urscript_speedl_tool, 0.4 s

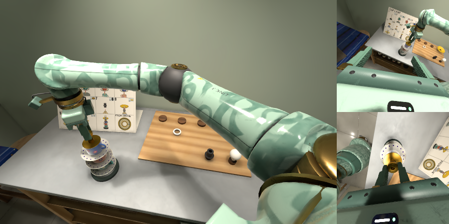R -266 369 332, 0 100 -1, -41 1 91, 27. L -415 127 -14, -7 53 84, 100 -1 9, 110. Base. Head -39 40. Camera 596, 0 64 77, 100 0 0

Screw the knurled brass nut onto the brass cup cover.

speedl(in_tool([0.000, 0.000, 0.030, 0.00, 0.00, 0.00]), a=5) # right
rq_move(255) # right
speedl(in_tool([0.000, 0.000, 0.000, 0.00, 0.00, 0.00]), a=5) # left
rq_move(0) # left
set_base([0.000, 0.000, 0.000])
set_head([0.00, 0.00])
